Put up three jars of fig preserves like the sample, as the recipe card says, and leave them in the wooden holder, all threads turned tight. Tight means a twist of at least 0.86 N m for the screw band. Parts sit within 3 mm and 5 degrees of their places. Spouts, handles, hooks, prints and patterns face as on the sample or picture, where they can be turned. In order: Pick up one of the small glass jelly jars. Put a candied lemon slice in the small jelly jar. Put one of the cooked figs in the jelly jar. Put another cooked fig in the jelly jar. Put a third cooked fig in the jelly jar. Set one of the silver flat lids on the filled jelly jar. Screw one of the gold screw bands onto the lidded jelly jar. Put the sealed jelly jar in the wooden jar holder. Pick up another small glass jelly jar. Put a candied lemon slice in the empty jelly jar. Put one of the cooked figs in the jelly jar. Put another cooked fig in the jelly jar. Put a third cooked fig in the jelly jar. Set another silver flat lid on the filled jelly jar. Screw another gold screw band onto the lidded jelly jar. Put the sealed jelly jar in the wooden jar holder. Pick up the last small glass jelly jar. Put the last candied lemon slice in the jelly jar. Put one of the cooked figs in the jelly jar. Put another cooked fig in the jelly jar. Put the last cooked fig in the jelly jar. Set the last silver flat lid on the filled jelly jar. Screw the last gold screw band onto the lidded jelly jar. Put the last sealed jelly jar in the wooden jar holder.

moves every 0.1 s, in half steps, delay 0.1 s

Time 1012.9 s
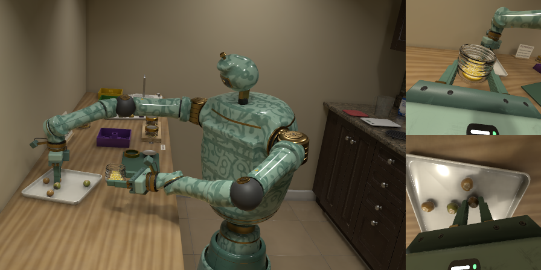C518 R378676600500600500480500598024e433608644 L439649558404512525525500597062e544623498

R503446497500500500497
R520432486500500500496
R539430474500500500509
R557434461500500500509
R568442454
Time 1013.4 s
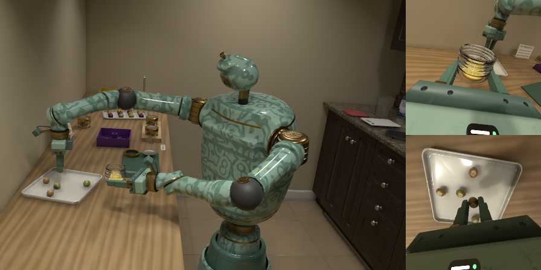C518 R383661595499600500480500598023e433601647 L439649558404512525525500597062e544623498

R572444450e508454496
R572444448
R575442446
R574444448
R574446450
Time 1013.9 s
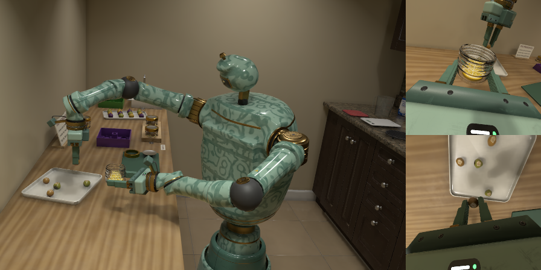C518 R403646582499600500480500598023e436589646 L439649558404512525525500597062e544623498

R572446450
R574446448
R577452447
R580464444
R581476442
